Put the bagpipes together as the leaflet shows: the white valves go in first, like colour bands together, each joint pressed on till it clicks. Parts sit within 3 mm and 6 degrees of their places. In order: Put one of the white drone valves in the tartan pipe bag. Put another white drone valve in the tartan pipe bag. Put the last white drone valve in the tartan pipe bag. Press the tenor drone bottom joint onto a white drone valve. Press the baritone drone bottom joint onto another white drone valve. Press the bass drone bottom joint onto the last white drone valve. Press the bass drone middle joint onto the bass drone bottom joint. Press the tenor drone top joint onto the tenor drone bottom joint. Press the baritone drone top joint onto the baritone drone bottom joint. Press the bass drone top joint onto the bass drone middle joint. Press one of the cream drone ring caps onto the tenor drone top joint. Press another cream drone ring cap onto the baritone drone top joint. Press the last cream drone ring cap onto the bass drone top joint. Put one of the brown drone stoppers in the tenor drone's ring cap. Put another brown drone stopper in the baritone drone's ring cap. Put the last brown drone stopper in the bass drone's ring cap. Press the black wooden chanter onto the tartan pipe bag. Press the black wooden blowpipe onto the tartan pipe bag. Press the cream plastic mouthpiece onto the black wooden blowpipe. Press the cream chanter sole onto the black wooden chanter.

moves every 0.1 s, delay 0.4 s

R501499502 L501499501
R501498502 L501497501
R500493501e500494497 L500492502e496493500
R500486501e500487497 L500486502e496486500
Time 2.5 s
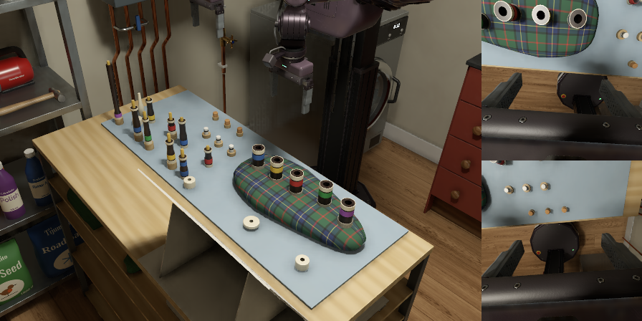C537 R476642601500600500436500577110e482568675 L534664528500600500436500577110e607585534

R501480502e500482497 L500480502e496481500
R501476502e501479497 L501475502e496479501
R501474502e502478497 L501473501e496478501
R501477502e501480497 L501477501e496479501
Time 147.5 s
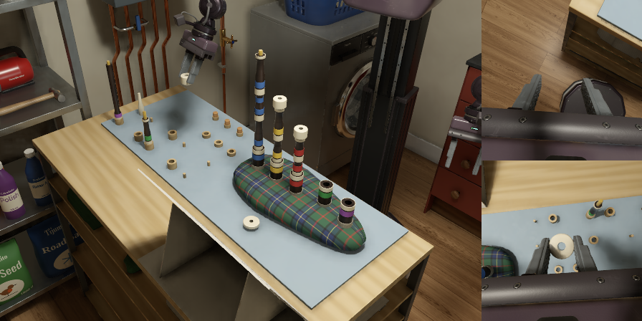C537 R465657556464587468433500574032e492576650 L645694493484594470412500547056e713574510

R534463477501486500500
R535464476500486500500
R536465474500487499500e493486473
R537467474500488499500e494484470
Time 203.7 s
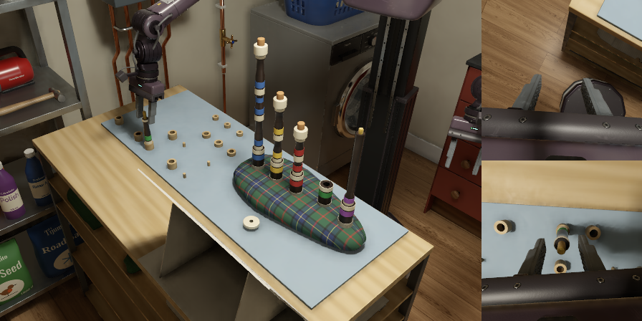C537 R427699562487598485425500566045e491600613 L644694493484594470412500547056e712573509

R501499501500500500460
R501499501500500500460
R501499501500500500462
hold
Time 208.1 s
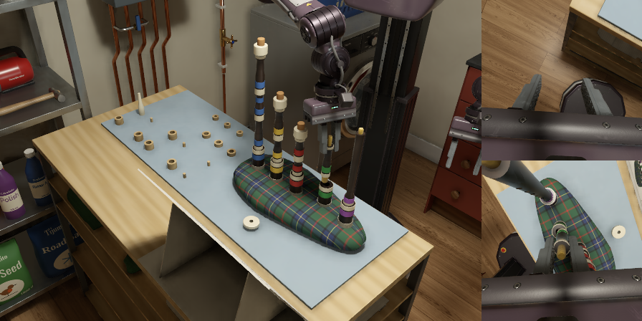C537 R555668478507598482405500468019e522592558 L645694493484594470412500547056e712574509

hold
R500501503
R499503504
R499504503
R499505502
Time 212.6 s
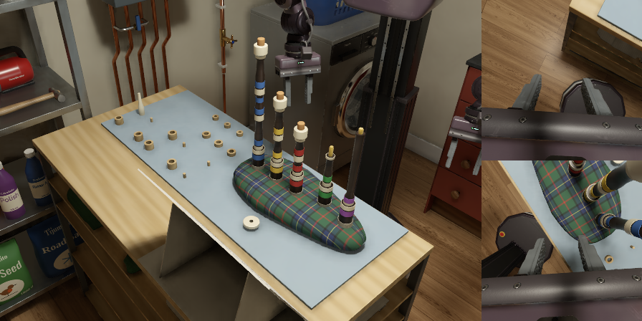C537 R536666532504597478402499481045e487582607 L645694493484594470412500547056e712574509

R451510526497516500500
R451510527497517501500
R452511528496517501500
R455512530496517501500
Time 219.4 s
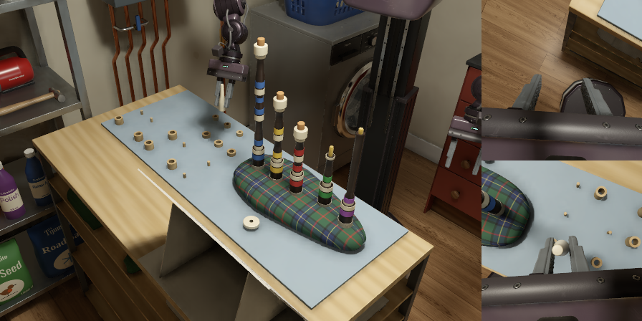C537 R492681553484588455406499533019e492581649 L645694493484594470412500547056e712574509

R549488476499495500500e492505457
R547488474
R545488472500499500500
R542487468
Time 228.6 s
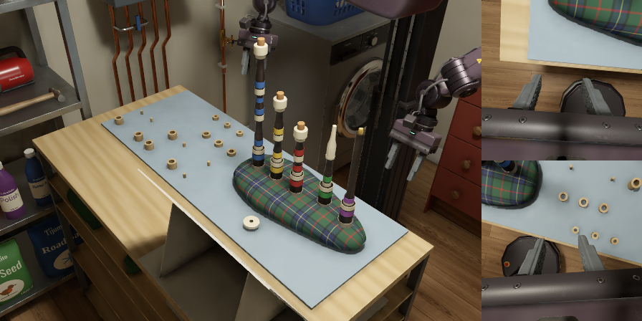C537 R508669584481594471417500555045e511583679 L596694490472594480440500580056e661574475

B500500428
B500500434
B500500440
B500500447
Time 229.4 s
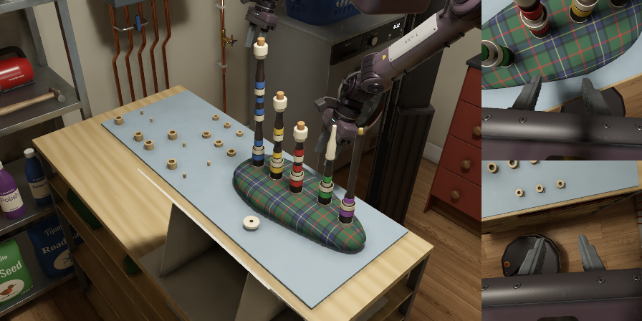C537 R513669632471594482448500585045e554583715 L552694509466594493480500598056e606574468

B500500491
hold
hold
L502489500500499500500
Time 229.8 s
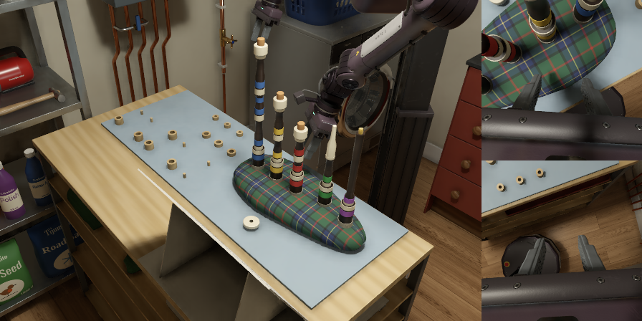C537 R517669642469594485457500590045e564583720 L543694516466594497490500600056e594574469

L502476499500497499500
L502463498500495498500
L503457496500494497510
L503469496500495498500
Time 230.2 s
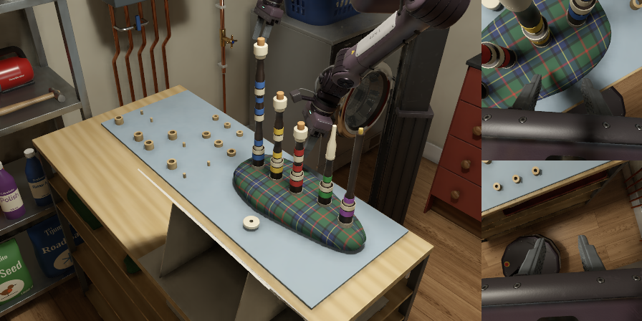C537 R517669643469594485458500591045e565583720 L543694517466594497491500600056e595573469

L503485496
L502493497500499499500
L501494497500499499500
L501493498500498499500
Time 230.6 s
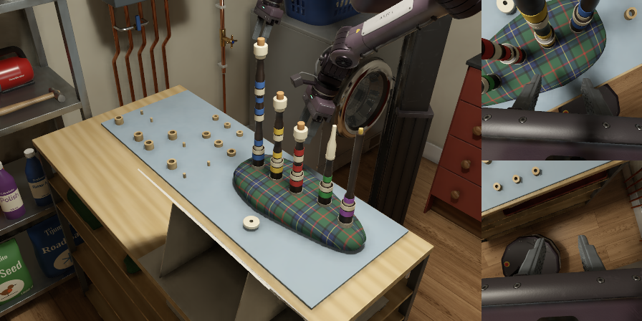C537 R517669643469594485458500591045e565583720 L543678515469595495484500599056e607567471

L502492498
L502492498500499499500
L502493498500499499500
L502493498500498500500e505502501
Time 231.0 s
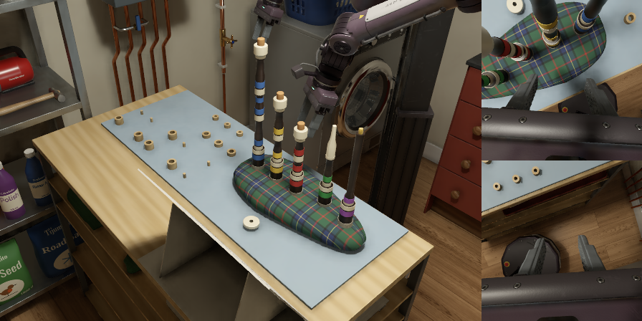C537 R517669643469594485458500591045e565583720 L543674514470595494482500598066e609566471

L502493498e505501501
L502492495500499499500e510507502
L503491491498498499500e520521505
L503492493499497499500e524535506
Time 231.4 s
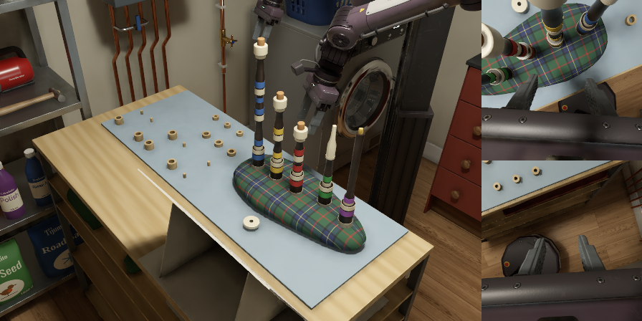C537 R517669643469594485458500591045e565583720 L544671513471596494479500598066e612566472

L502493500e521544508
L502486493502497498500e518537509
L503474476502492497500e512508506
L502468463502489495500e502483499
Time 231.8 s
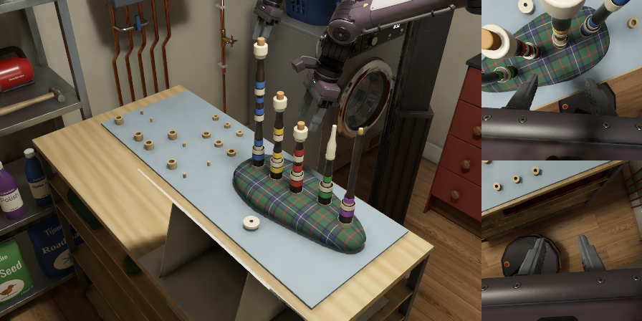C537 R517669643469594485458500591045e565583720 L544668510472596492477501597066e621574474

L498469458502488494500e491471494
Re500501500 L488473461502488495500e480472490
L479479466502489495500e471475487
L472491473502489496500e460478487
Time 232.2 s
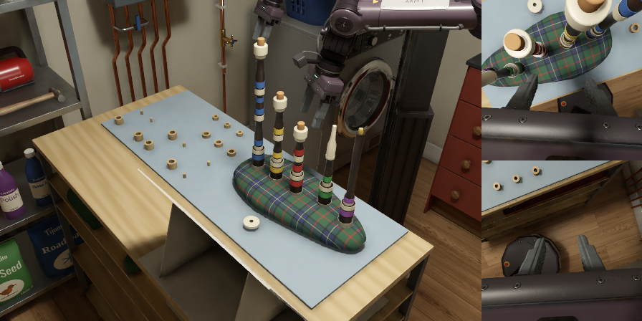C537 R517669643469594485458500591045e565583720 L545660503477597492468500595066e627579477

L467504479502489496500e452483488
L465511483502490496500e449494490
L464511486502491497500e451505493
L467502488502491497500
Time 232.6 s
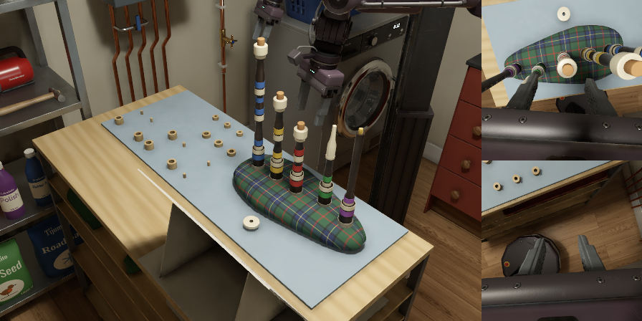C537 R517668643469594485458500591045e565583720 L538649487486599493452499588066e616568473

L472491490501492498500
L480487492501494499500
L488493495
Re498500499 L491497496500498499500e485501501
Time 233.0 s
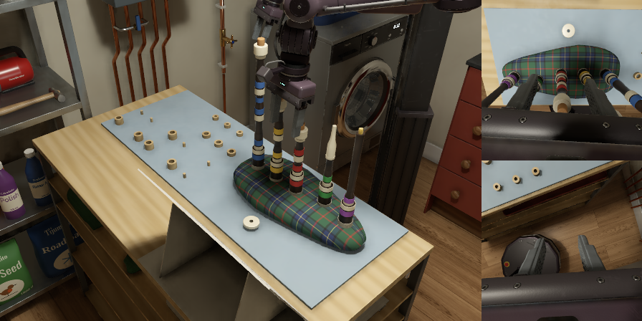C537 R517669643469594485458500591045e565583720 L522654479493600495439500580066e596569469

L492502496500497499500e486501501
L492518497501496499500
L491531497502494499500
L494543497502494498500
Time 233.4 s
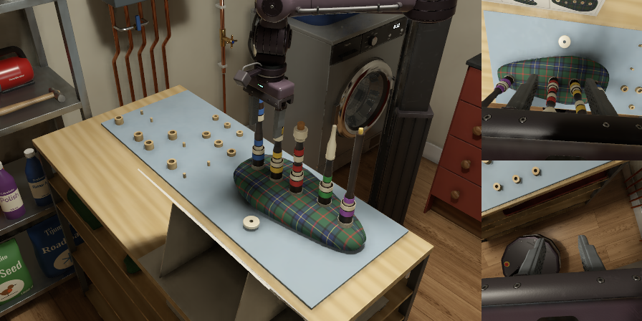C537 R517669643469594485458500591045e565583720 L514650476496600497434500575066e588571469

L496549498501494498500
L498551499501496499500e483523505
L499551500e486524505
L500551500e488524506
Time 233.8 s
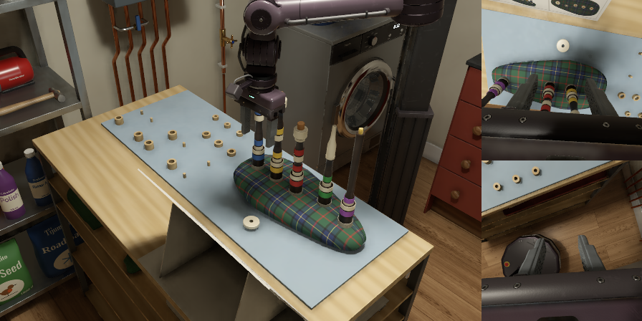C537 R517669643469594485458500591045e565583720 L510660474498600499428500569066e581576470

L499550500
L500551501
L500548501
L501541501
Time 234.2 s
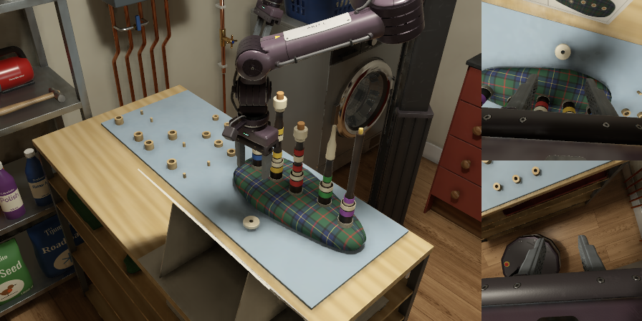C537 R517669643469594485458500591045e565583720 L508684473501600501425500566066e575585472

L501533501
L501526501
L502521500
L501511500
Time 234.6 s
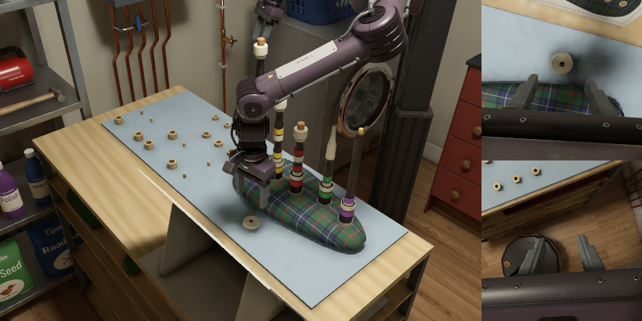C537 R517669643469594485458500591045e565583720 L508706473501600501425500566066e569597477

L501502501
L501498501
hold
hold
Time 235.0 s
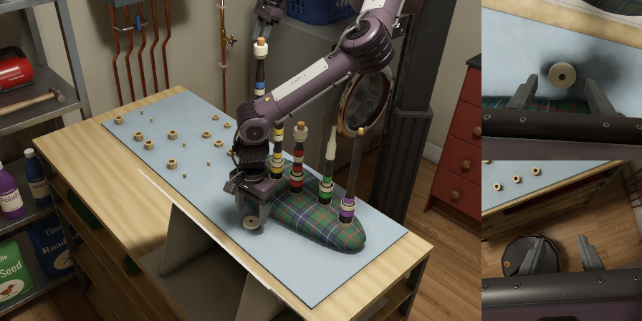C537 R517669643469594485458500591045e565583720 L508717473500600500425500566066e567602480

hold
L500498501
L500498502
L501498502
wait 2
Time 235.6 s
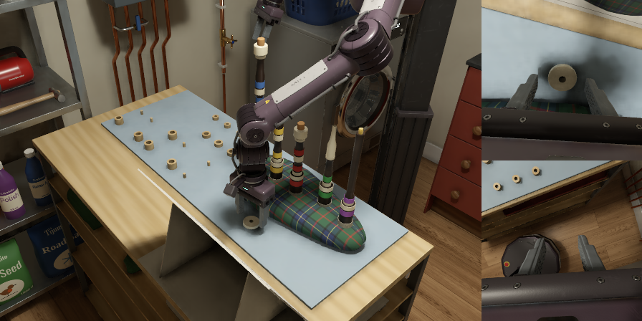C537 R517669643469594485458500591045e565583720 L508717473500600500425500566066e567602480

L501500501
L501506501
L502512501
L502513501
L501510501
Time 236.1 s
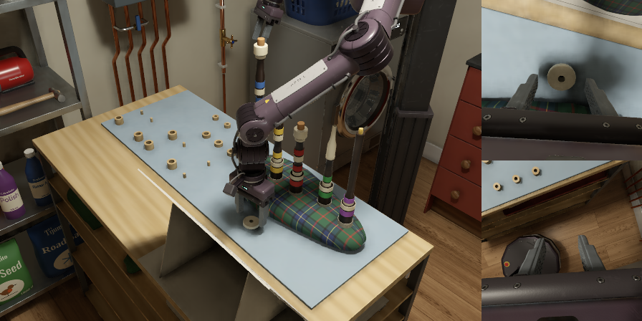C537 R517669643469594485458500591045e565583720 L508717473500600500425500566066e567602480

L501505501
hold
hold
L502498501500500500460
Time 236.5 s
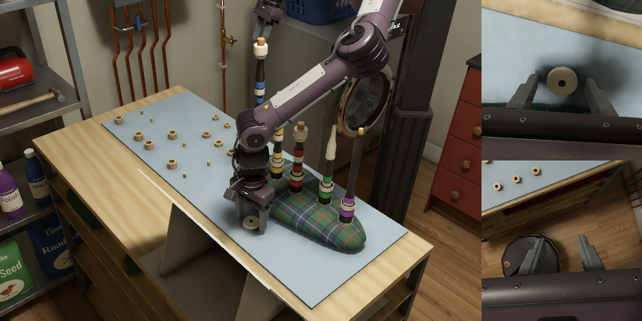C537 R517669643469594485458500591045e565583720 L508722473500600500425500566066e565606482

L501499501500500500460
L501499501500500500460
hold
hold
L501499500499500501460
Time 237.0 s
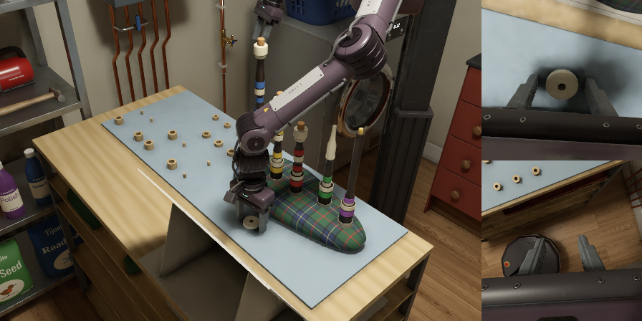C537 R517669643469594485458500591045e565583720 L508723473500600500425500566066e565606483

L501499500499500501460
L501499501500500500490
L501498501500500500490
L502492500500500500490
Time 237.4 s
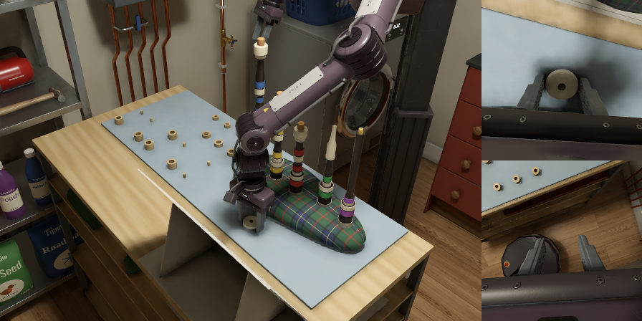C537 R517669643469594485458500591045e565583720 L508723473500600500425500566042e565606482

L503485498
L506475490
L511467481
L516460476
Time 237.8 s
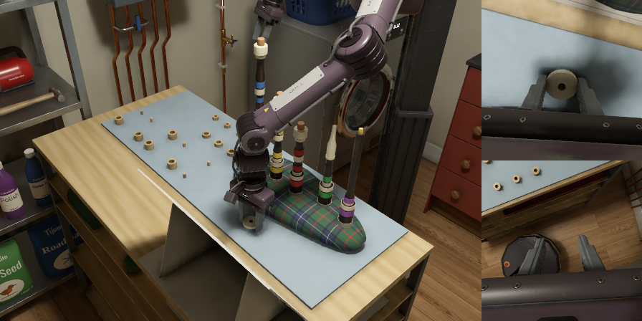C537 R517669643469594485458500591045e565583720 L508723473500600500425500566042e566605482

L519456475
L522453477
L525453482
L528453489
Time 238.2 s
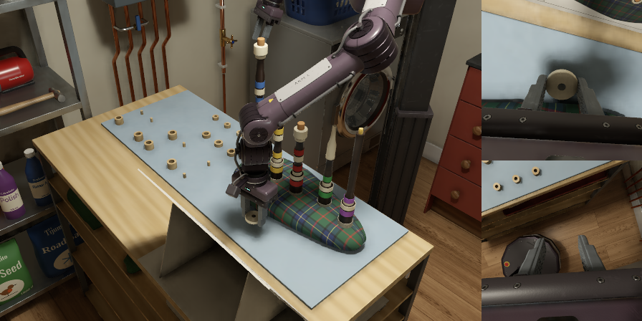C537 R517669643469594485458500591045e565583720 L511711467500600500425500566042e572595476

L530452495
L532453499
L534454501e529458503
L535455501e531461507
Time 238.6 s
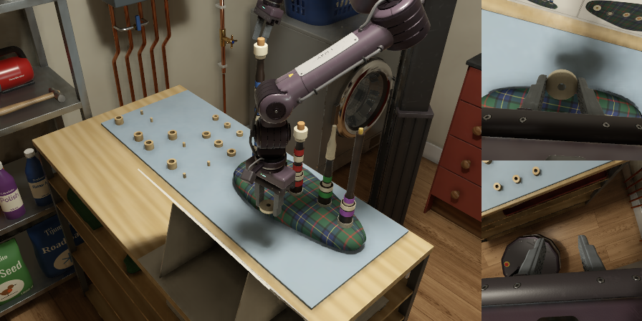C537 R517669643469594485458500591045e565583720 L520691458500600500425500566042e583577470

L536456500e531460512
L537457499
L536457500
L536458504
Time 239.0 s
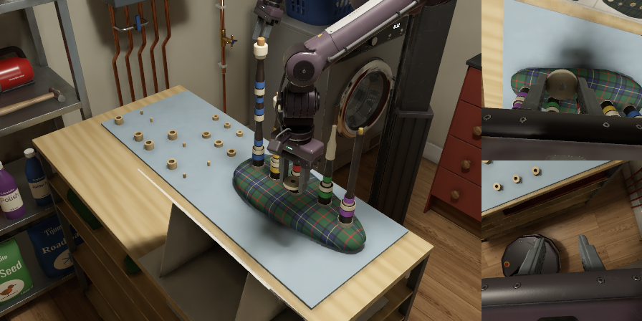C537 R517669643469594485458500591045e565583720 L534671457500600500425500566042e597556471

L534459506
L530464508
L525472508
L518485506
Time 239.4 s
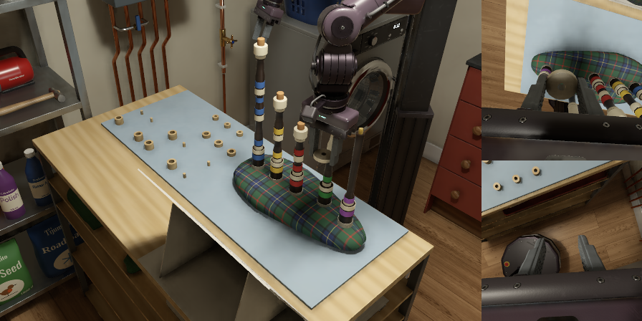C537 R517669643469594485458500591045e565583720 L550652456500600500425500566042e612540480

L511494504
L505499502
hold
hold
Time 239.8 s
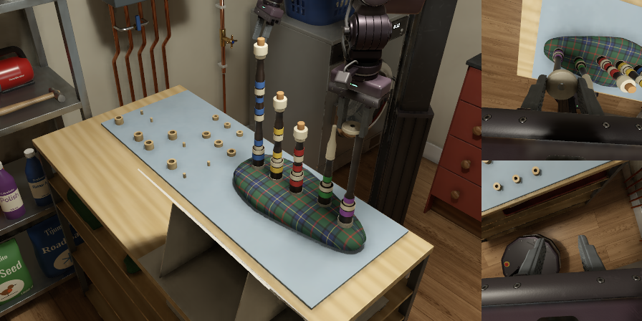C537 R517669643469594485458500591045e565583720 L562638459500600500425500566042e622532489

hold
hold
hold
L502499502
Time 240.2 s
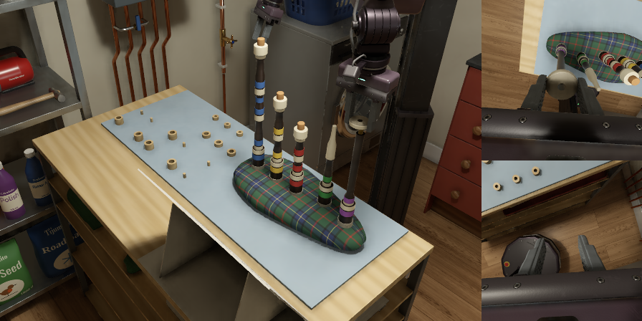C537 R517669643469594485458500591045e565583720 L563638460500600500425500566042e623532490

L504499504
L505499505
L505499505
L505499505
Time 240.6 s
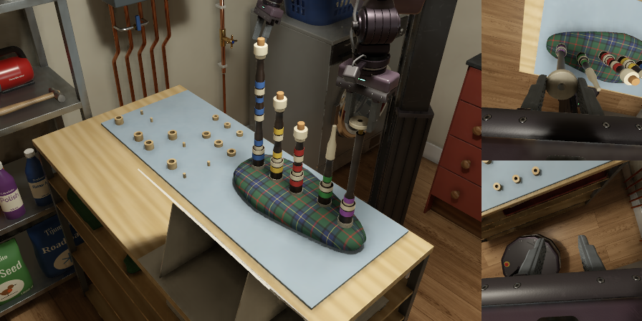C537 R517669643469594485458500591045e565583720 L564638460500600500425500566042e623532490

L504499504
L503501502
L502503501
L501504501
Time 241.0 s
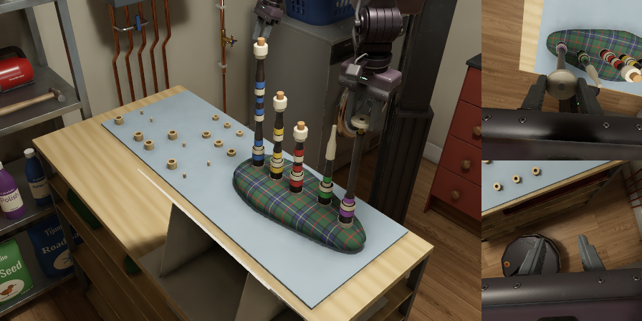C537 R517669643469594485458500591045e565583720 L565638462500600500425500566042e625531491

L501504501
L502505501
L502505501
L501505501
